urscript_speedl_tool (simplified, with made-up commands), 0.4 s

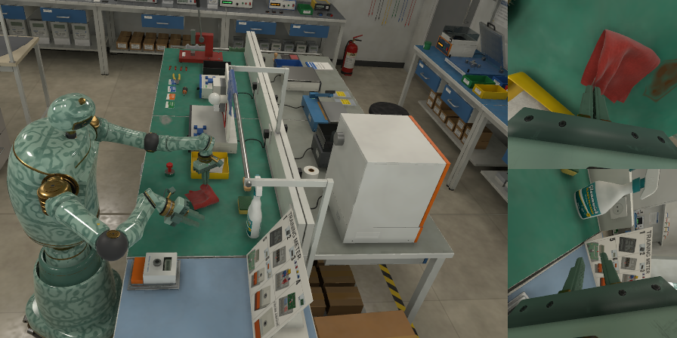R -106 1138 1215, 86 50 10, 50 -87 4, 30. L -112 1245 1606, 4 100 -6, -73 -1 -68, 2. Base. Camera 2107, 6 58 81, 100 -9 0

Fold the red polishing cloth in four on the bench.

right: speedl(in_tool([0.000, 0.000, 0.000, 0.00, 0.00, 0.00]), a=5)
right: rq_move(185)
left: speedl(in_tool([-0.003, -0.019, 0.020, -0.07, 0.03, 0.09]), a=5)
left: rq_move(255)
set_base([0.000, 0.000, 0.000])
